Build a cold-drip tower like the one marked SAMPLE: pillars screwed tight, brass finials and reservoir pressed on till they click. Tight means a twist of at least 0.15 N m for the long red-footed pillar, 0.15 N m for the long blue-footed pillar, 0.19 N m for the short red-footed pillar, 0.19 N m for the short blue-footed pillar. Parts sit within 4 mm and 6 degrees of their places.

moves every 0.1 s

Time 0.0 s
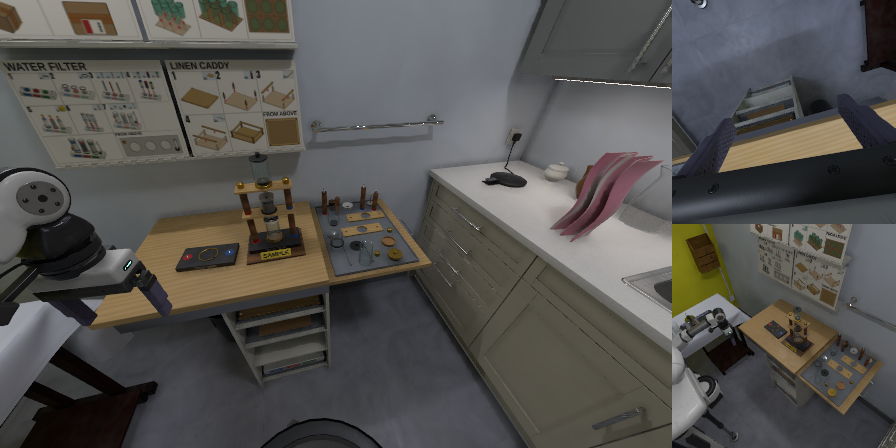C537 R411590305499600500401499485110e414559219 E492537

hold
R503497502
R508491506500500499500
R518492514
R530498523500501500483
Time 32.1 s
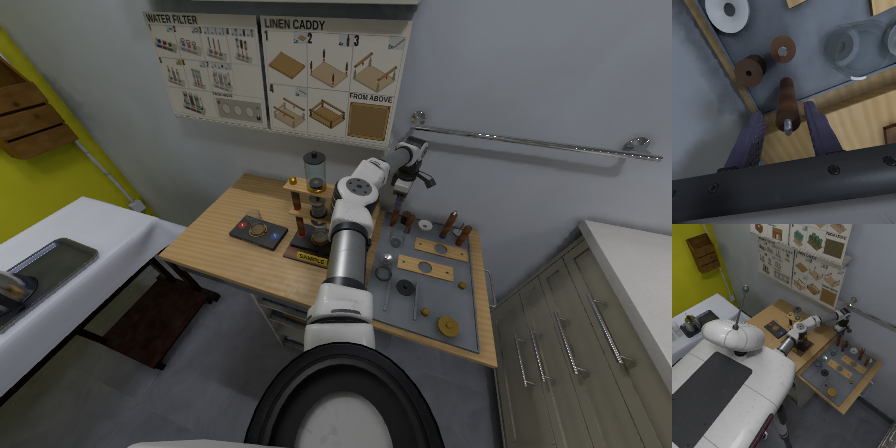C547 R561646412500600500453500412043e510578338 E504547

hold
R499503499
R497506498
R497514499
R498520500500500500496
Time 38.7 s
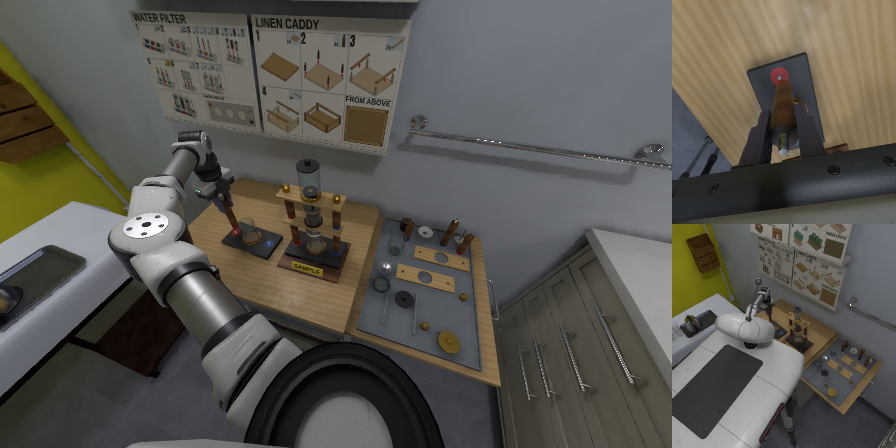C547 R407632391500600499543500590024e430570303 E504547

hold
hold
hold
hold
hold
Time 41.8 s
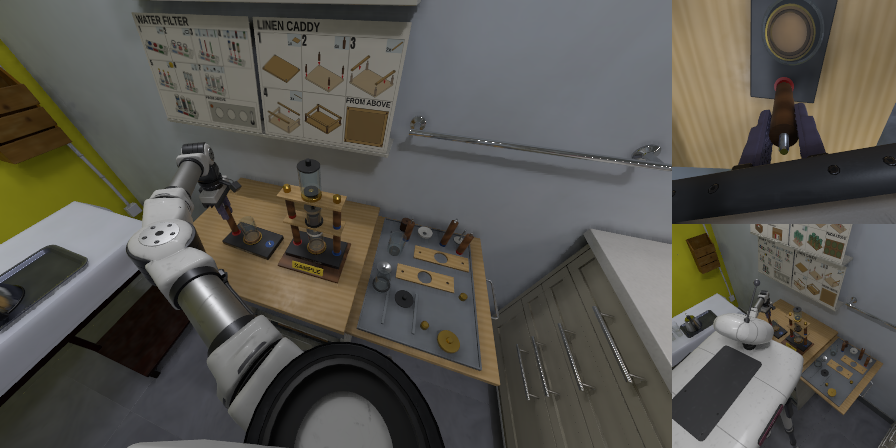C547 R405640392500600500485500401024e432577306 E504547

R499502500500556500500
R500502500500556501500
R500502500500553501500
R499502501500533500500
R499502501500512500500
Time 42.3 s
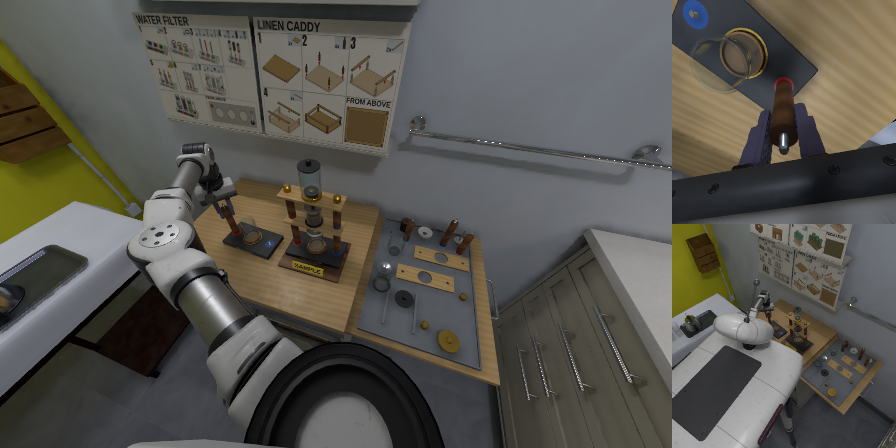C547 R405640392500600500413500450024e432577306 E504547

hold
hold
R500501500
R500500500500500500514
R500499500500500500510
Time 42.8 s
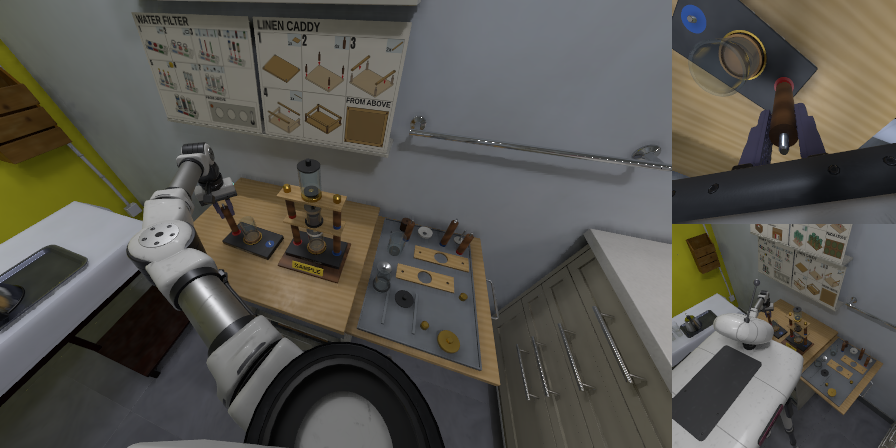C547 R405640392500600500412500452024e432577306 E504547

hold
hold
hold
hold
hold
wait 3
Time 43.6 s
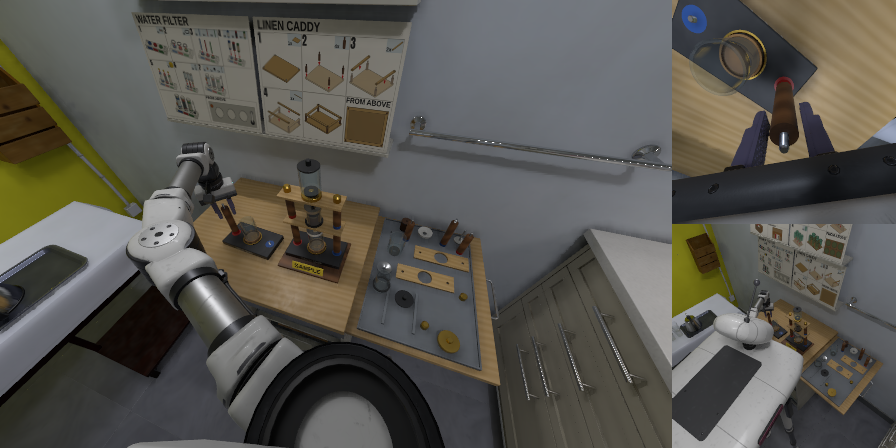C547 R405640392499600500412499452034e432577306 E504547

R499501500500496500500
R500501500500477500500
R501500500500455500500
R500500499500445500500
R500500499500443500500
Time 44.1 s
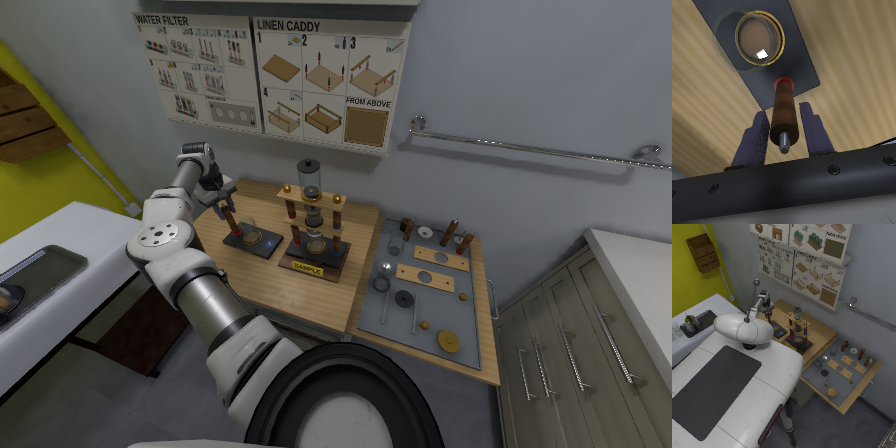C547 R405640392499600500451500413034e431577306 E504547

R500500500500443499500
R500500501501443499500
R500500500500443500500
R500500499500443500500
R500500500500443500500
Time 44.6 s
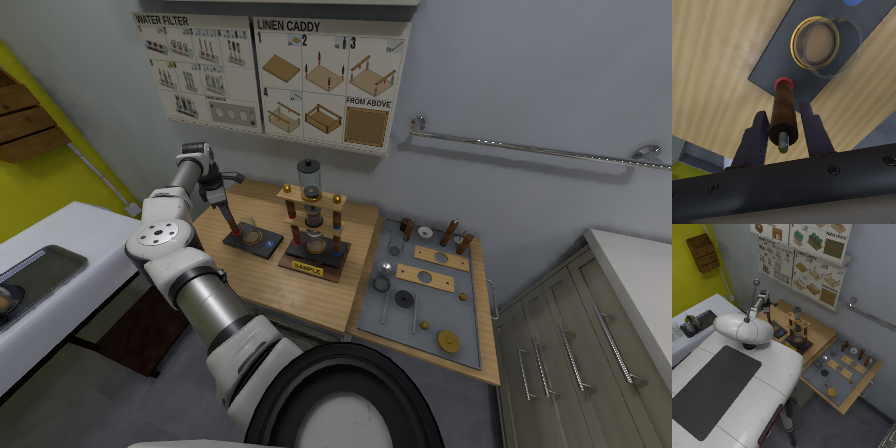C547 R405640392499600500554500416034e431576305 E504547

R500500500500442500500
R500500500500442500500
R500500500500443500500
R500500500500443500500
R500500501501443500500
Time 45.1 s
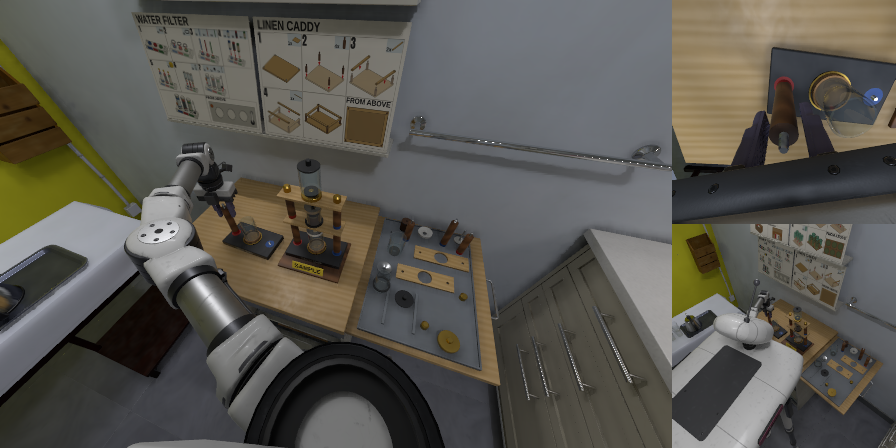C547 R405640392499600500600501508034e432575306 E504547

R500500500501443500500
R500500500500443499500
R500500500500443499500
R500500500500443500500
R500500500500443500500
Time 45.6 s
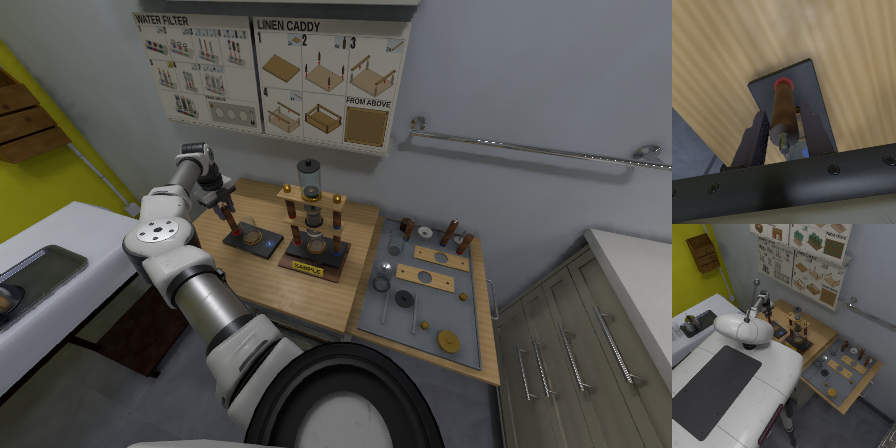C547 R405640392499600500541500591034e431574305 E504547

R500500500500443500500
R500500500500443500500
R500500500500443499500
R500500500500443499500
R500500500500443500500
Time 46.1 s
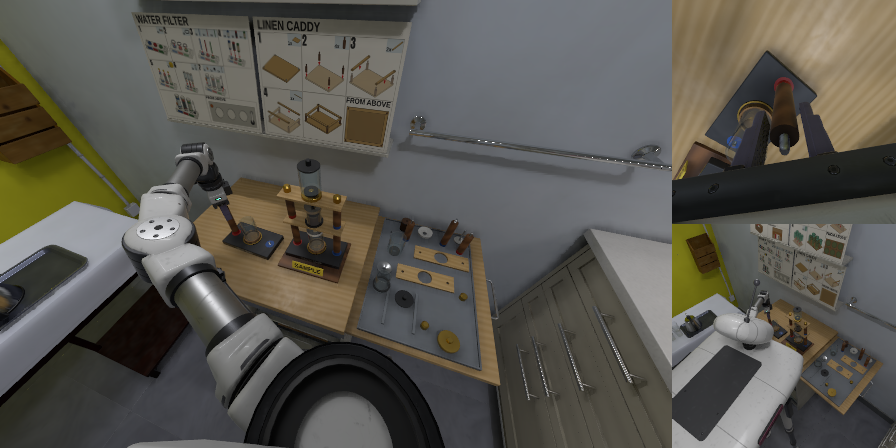C547 R405640392500600500439500579034e432574306 E504547

R500500500500443500500
R500500500500446500496
R500499500500466499500
hold
hold
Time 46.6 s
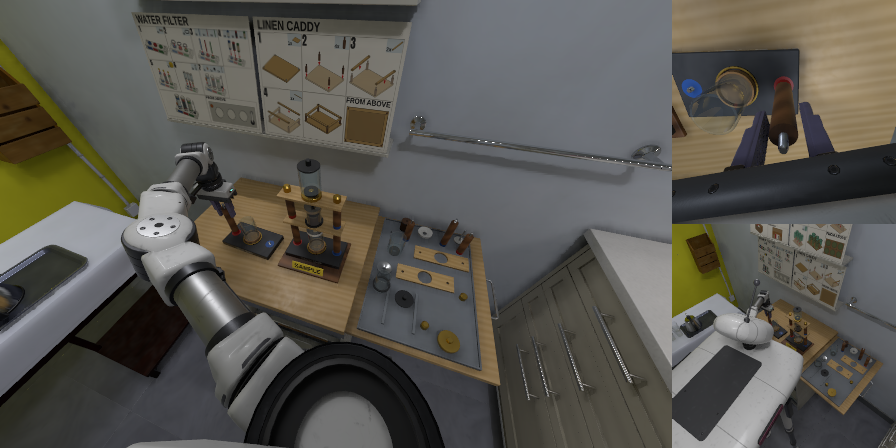C547 R405640392500600501402500518030e432573306 E504547

R500501500500500500496
hold
R500500500500500501496
hold
R500500500499500500496
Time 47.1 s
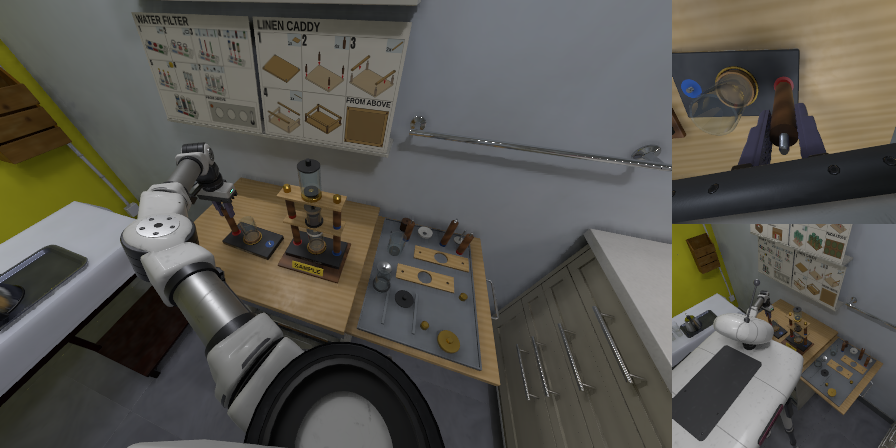C547 R405640392499600501402499518024e432572306 E504547

hold
R500500500500504500496
R500501500500524500500
R500503500500545500500
R500503500500555500500
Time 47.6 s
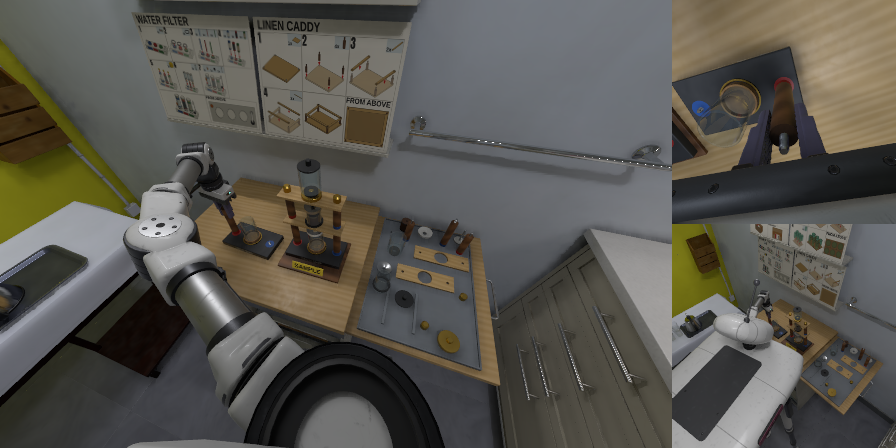C547 R405640392500600500414500551024e432573306 E504547

R500503500500557500500
R500503500500558500500
R500503500500558500500
R500503500500557500500
R500503500500557500500
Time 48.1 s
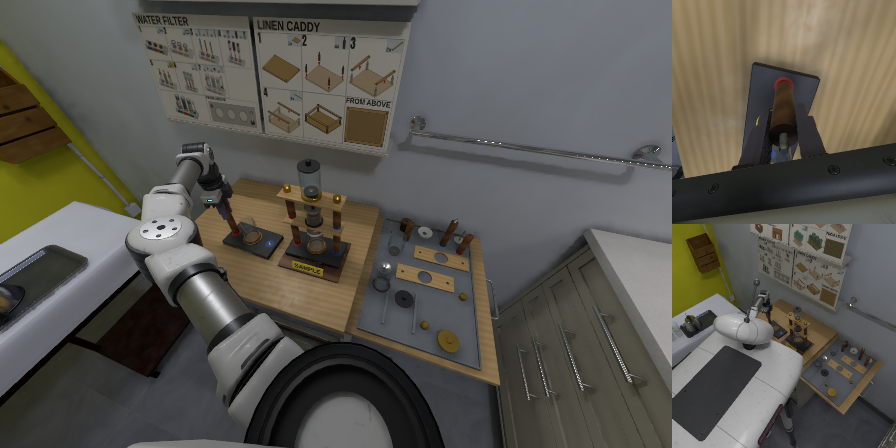C547 R405640392500600500504500600024e432574306 E504547

R500503500501557500500
R500503500501558500500
R500503500500558501500
R500503500500557501500
R500503500500557500500
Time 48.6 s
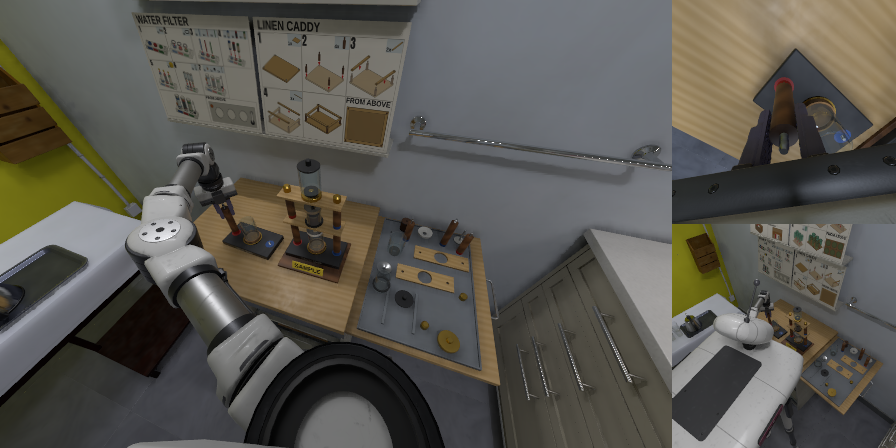C547 R405640392499600500590501544024e432575306 E504547

R500503500500558500500
R500503499500558500500
R500503499500557500500
R500503500500557500500
R500503500500557500500
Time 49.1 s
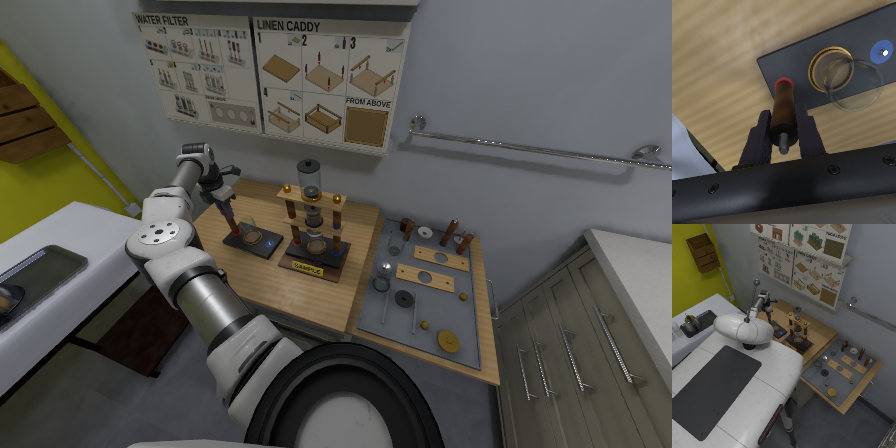C547 R405640392500600500581500442024e432576306 E504547

R500503500500557500500
R500503500500558500500
R500503500500558500500
R500503500500557500500
R500503500500557500500
